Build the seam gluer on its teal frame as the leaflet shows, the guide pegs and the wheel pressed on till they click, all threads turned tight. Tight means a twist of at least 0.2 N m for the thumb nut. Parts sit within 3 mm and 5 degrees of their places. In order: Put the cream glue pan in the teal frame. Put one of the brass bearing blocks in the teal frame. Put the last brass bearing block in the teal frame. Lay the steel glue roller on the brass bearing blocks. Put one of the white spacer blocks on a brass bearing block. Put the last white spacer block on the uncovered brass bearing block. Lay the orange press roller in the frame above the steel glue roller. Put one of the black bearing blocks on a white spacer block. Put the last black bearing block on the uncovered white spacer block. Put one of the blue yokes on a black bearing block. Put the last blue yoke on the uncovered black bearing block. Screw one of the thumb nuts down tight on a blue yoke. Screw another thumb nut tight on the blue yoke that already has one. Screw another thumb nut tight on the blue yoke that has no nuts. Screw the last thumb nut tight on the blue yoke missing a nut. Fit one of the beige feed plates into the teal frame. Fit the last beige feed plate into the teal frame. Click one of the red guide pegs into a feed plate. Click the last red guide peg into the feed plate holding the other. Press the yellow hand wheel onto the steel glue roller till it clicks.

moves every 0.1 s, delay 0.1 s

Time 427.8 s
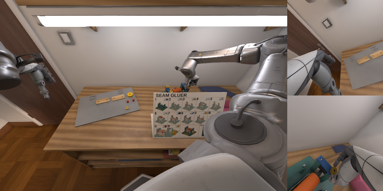C545 R591624403501600500578500562016t515528634i517574635m506547580r489543571e620529327 L398570334500600500551500414104t509510633i525388635m506387635r489387631e359547243 E470544

hold
hold
R499498499500500500500
hold
hold
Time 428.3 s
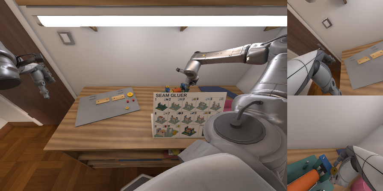C545 R591624403500600500573500568016t515528634i517574635m507547580r489543571e621529326 L398570335500600500551500414104t509510633i525388635m506387635r489387631e359547243 E470544

hold
R500499498t500502500i499497500
R501499498t501504500i500496500
Ri500495500
R500498498t500504500i500495500
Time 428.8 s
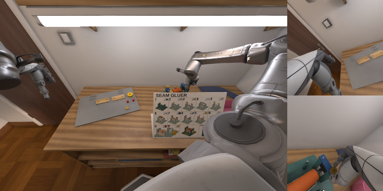C545 R591624402500600500573500568012t515531634i517571635m507547580r489543571e621529326 L398570335500600500551500414104t509510633i525388635m506387635r489387631e359547243 E470544

Rt500499500i500495500
Rt500508498i501491497m500500499
Rt503526490i505473489m500500497r500501497
Rt505542480i508460478m500500496r500500497
Rt506545476i508457474r500500497
Rt506545477i508456474m500500497r500500497
R499498499500501500500t506544476m500500497r500500497
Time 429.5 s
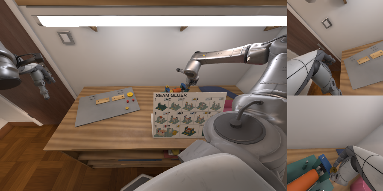C545 R591624402500600500573500568007t516534633i517568635m507547576r489544567e621529326 L398570334500600500551500414104t509510633i525388635m506387635r489387631e359547243 E470544

R500498499500509500500t506544477m500500497r500500497
R500498499500515500500t506543477m500500497r500501497
R500498499500512500500t506543477m500500497r500501497
Rt506543476m500500497r500501497
Rt505543477m500500497
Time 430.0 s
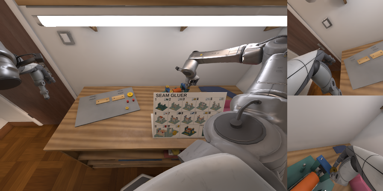C545 R591624402500600500583500556007t516535633i517568635m507547571r489545562e619530329 L398570334500600500551500414104t509510633i525388635m506387635r489387631e359547243 E470544

Rt505543477m500501497r500501498
R500498499500502500500t505543477
R500498499500507500500t505543477r500502499
R499498499500512500500t505543477m500501499
R499498499500510500500t505543477
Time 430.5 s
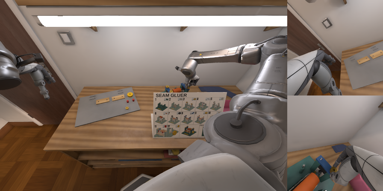C545 R591624402500600500587500549007t516535633i517568635m507548568r489547560e618531330 L398570335500600500551500414104t509510633i525388635m506387635r489387631e359547243 E470544

Rt505543477
R500498498t505543477
Rt505543477
Rt505543477
Rt505543477
R500498498500505500500t505543477
R500498498500511500500t505543477
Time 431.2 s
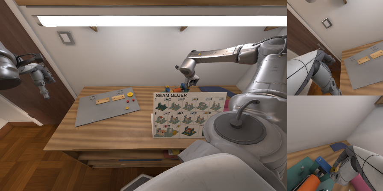C545 R591624402500600500590500544007t516535633i517568635m507549568r489547560e617532331 L398570334500600500551500414104t509510633i525388635m506387635r489387631e359547243 E470544

R499498499500512500500t505543477
Rt506543477
Rt505544476
R500498498t505544476
Rt505544476
Rt505544476
R500498498500503500500t505544476
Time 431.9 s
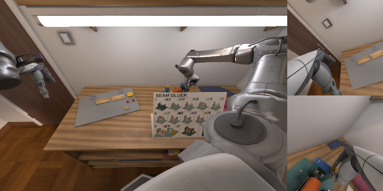C545 R591624402500600500593500536008t516534633i517568635m507549568r489547560e616533333 L398570334500600500551500414104t509510633i525388635m506387635r489387631e359547243 E470544

R500498498500508500500t505544476
R500498499500513500500t505544476
R499498499500510500500t505544476
Rt505544476
R499498498500502500500t505544476
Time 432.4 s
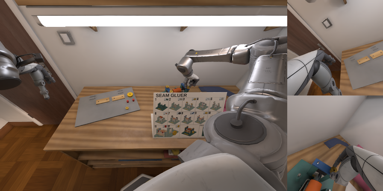C545 R591624402500600500597500525008t516534633i518568635m507549568r489547560e615534334 L398570334500600500551500414104t509510633i525388635m506387635r489387631e359547243 E470544

Rt505544476
Rt504535484i506465483
Rt501512496i501487496
Rt500499500i500501500
hold
Ri500501500
Rt500500499
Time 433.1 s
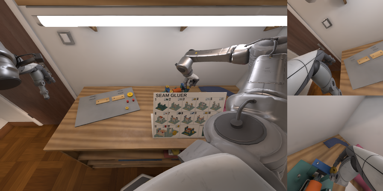C545 R591624402500600500597500523012t516532634i518571635m507549568r489547560e614534335 L398570334500600500551500414104t509510633i525388635m506387635r489387631e359547243 E470544

R500499499t500498500i500501500
Rt499496500i500502500
Ri500503499
Rt500498500i500502500m500500501
Rt500498500m500499505r500498505
Ri499500501m500499506
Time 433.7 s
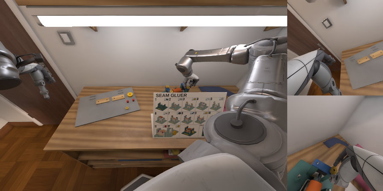C545 R591624402500600500597500523017t515528633i517574635m507549568r489547560e614534335 L398570334500600500551500414104t509510633i525388635m506387635r489387631e359547243 E470544

Rt500499501i499499500m500500506r500499506
R500497498t499498501i499502500m500500506r500499506
R500490498m500499505
R498481498m500499504r500499504
R493468497501498500500m500500502r500499502
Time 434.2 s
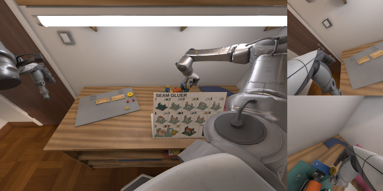C545 R591621402500600500597500523020t514526634i516576635m507547578r489544570e615533334 L398570334500600500551500414104t509510633i525388635m506387635r489387631e359547243 E470544

R485460495501495499500m500500502
R469466491500489499500
R455479488500485500500e492494506
R447494487500482500500e487498512
R446503486500481500500
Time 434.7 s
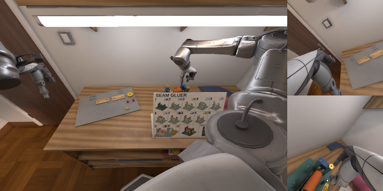C545 R577607399500600501592500539020t514526634i516576635m507547580r489543571e615528333 L398570335500600500551500414104t509510633i525388635m506387635r489387631e359547243 E470544

R445507485500481500500
R446507485500481500500
R446507485500481500500
R445507485500481500500
R445507485500481500500
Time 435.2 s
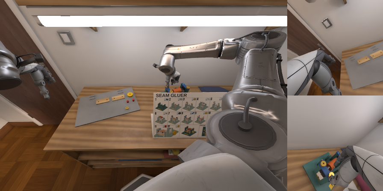C545 R546612391501600501571499571020t514526634i516576635m507547580r489543571e604532343 L398570334500600500551500414104t509510633i525388635m506387635r489387631e359547243 E470544

R445507486500481500500
R446507485500481501500
R446507485500481501500e466509519
R446507485501481500500e465506518
R446506485501481500500e463509517
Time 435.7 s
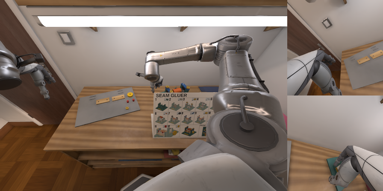C545 R517616384501600502543498590020t514526634i516576635m507547580r489543571e588537353 L398570334500600500551500414104t509510633i525388635m506387635r489387631e359547243 E470544

R446507485500481500500e464511515
R446507486500481501500
R447510486500482501500
R448514486501482501500
R453523487501484500500
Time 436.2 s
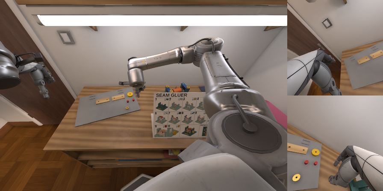C545 R489621377500600502510498599020t514526634i516576635m507547580r489543571e569542360 L398570334500600500551500414104t509510633i525388635m506387635r489387631e360546243 E470544

R460533489500486500500
R472541493500490501500
R483543495500493501500
R493535497
R499525498501499501500
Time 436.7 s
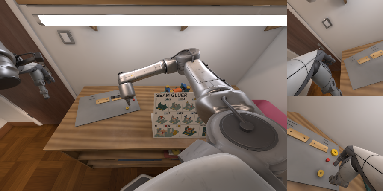C545 R475640373501600502493498600020t514526634i516576635m507547580r489543571e556555361 L398570334500600500551500414104t509510633i525388635m506387635r489387631e360546243 E470544

R501513499
hold
R501499500
hold
hold
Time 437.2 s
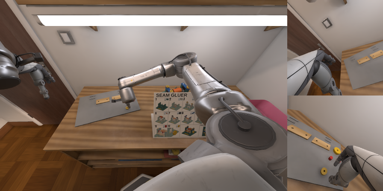C545 R476644374500600503493497600020t514526634i516576635m507547580r489543571e556557361 L398570334500600500551500414104t509510633i525388635m506387635r489387631e360546243 E470544

hold
hold
hold
R501500499
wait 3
R494504499
R488509498
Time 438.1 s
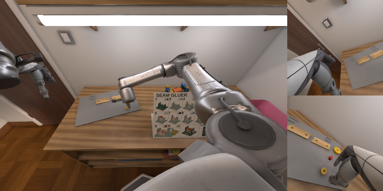C545 R476644374500600503493497600020t514526634i516576635m507547580r489543571e555558361 L398570334500600500551500414104t509510633i525388635m506387635r489387631e360546243 E470544

R487516498
R490519499
R495518499500500500500
R499513499
R501507499
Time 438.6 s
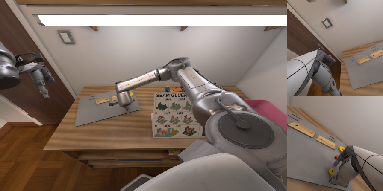C545 R471653373500600502493498600020t514526634i516576635m507547580r489543571e549564360 L398570334500600500551500414104t509510633i525388635m506387635r489387631e360546243 E470544

hold
hold
hold
Rt500502500i500498500
Rt501505500i500495500
hold
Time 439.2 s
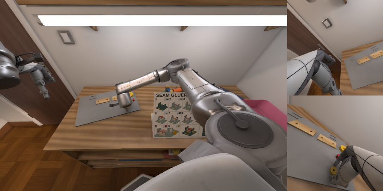C545 R470654373500600502493498600019t515526634i516575635m507547580r489543571e549564360 L398570334500600500551500414104t509510633i525388635m506387635r489387631e360546243 E470544

Rt501506500i500495500
Rt501506500i500495500
Rt501506500i500495500
Rt501507500i500494500
R501501500t501504499i500498500
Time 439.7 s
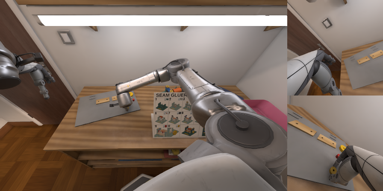C545 R470654373500600502493498600012t515530635i517569636m507547580r489543571e549564361 L398570334500600500551500414104t509510633i525388635m506387635r489387631e360546243 E470544

Rt501509497i501494498m500500499r500500499
Rt502515496i502489496m500500497r500500497
Rt502518495i502485495m500500496
Rt502518495i502487496r500500497
Rt502517495m500500497r500500497
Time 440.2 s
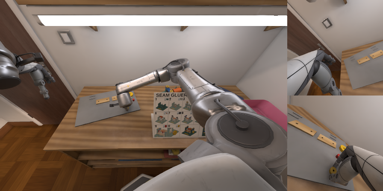C545 R470654373500600502493498600010t515531635i517566635m507547577r489543569e549564361 L398570334500600500551500414104t509510633i525388635m506387635r489387631e360546243 E470544

Rt502517495m500500497r500500497
Rt502517496m500500497r500500497
Rt502517496m500500497r500501497
Rt502517496m500500497r500501497
R501499500t502517495m500500497r500501497
